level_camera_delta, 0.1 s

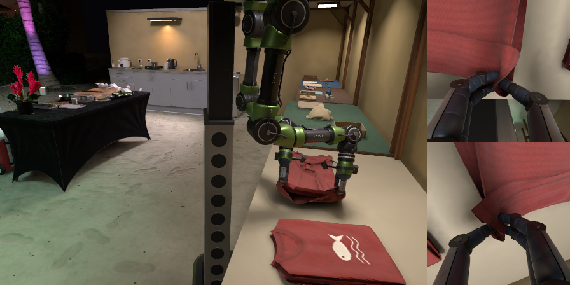R 515 560 1047, 8 96 25, 29 -26 92, 0, tips 0 -7 141, 12 7 144, -12 8 144. L 299 562 1114, -3 100 -8, -29 -9 -95, 0, tips 0 7 142, 12 -8 144, -12 -8 144. Base. Camera 1448, 0 32 95, 100 -1 0

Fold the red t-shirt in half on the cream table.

R501486503505500498500t500513494i500488495m500488495 L501484503499500501500t500487493i500511495m500511495
